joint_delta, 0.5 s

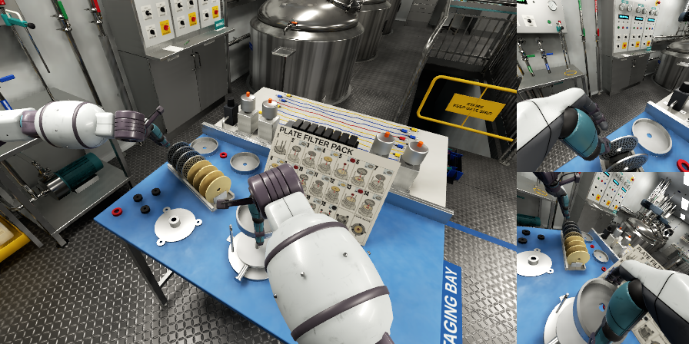R joints 120 75 -85 125 81 -61 22, 629 -277 209, 0 -1 -100, 86 50 -1, 119, tips 22 -14 152, 30 135 150, 5 134 153. L joints 109 50 -85 113 39 -99 141, 798 245 154, 48 -15 -87, -31 -95 0, 17, tips 21 -40 153, 30 -77 154, 6 -76 154. Torso joints 436. Base. Camera 243 -471 773, 65 34 -68, 48 -88 2

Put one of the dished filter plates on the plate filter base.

R491497498504483508511493t500528505i500484504m500488502 L500501500501500501500501t500500500i500500500m500500500 B500500500
